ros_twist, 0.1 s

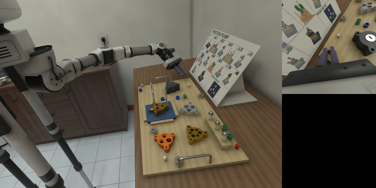R 918 71 63, 20 -77 -60, -97 -25 0, 11. Base. Camera 377 -665 504, 27 81 -52, 90 -41 -17

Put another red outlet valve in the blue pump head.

twist: {linear: {x: -0.202, y: -0.118, z: 0.119}, angular: {x: 0.03, y: 0.05, z: -0.52}}
gripper: {position: 0.008}
cmd_vel: {linear: {x: 0.000, y: 0.000}, angular: {z: 0.00}}
